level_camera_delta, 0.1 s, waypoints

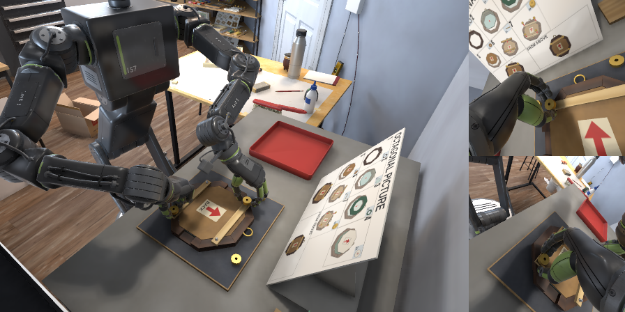R -141 576 469, -1 100 -1, 32 1 95, 26, tips 15 26 124, 24 67 125, 6 67 125, -10 43 56, -22 42 51. L 58 575 509, 0 100 0, -96 0 29, 26, tips 16 -26 124, 24 -68 125, 6 -66 125, -10 -43 56, -22 -42 51. Base. Camera 632, 2 64 77, 100 -4 0

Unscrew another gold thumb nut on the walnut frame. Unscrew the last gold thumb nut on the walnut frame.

R500499501500577499501t500499500i499501500m500499500r500498506l501498505 L499500502500572501501t500500500i500501500m500498500r500502504l500501503 B500500500
